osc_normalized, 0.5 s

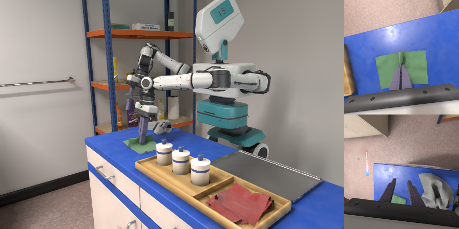R 497 -214 120, 34 -2 -94, -94 7 -34, 40. L 575 3 23, 19 -2 -98, -8 -100 0, 3. Base. Camera 1114 934 404, -59 -77 -24, -79 61 -1

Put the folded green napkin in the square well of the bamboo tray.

[0.000, 0.000, 0.000, 0.000, 0.000, 0.000, 0.37, 0.001, 0.001, 0.191, -0.003, 0.015, 0.001, 1.00, 0.000, 0.000, 0.000]
